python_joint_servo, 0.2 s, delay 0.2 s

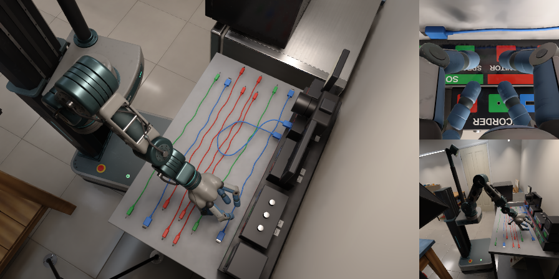R joints 74 -56 29 121 -4 -17 -50, 614 -293 78, 72 -15 -68, 62 59 52, 40, tips 0 -30 157, 30 0 157, 0 30 157, -29 0 157. Torso joints 564. Base. Camera 588 -470 1035, -9 37 -93, 96 27 2
arm.servo_j([1.285, -0.982, 0.512, 2.110, -0.073, -0.304, -0.868])
arm.gripper.move(0.040)
arm.move_thumb(0.000, -0.030, 0.157)
arm.move_index(0.030, 0.000, 0.157)
arm.move_middle(0.000, 0.030, 0.157)
arm.move_ring(-0.029, 0.000, 0.157)
torso.move(0.564)
base.move(0.000, 0.000, 0.000)

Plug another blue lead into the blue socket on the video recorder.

arm.servo_j([1.262, -0.956, 0.586, 2.056, -0.076, -0.323, -0.872])
arm.gripper.move(0.009)
arm.move_thumb(0.000, -0.013, 0.158)
arm.move_index(0.014, 0.000, 0.157)
arm.move_middle(0.000, 0.013, 0.157)
arm.move_ring(-0.013, 0.000, 0.157)
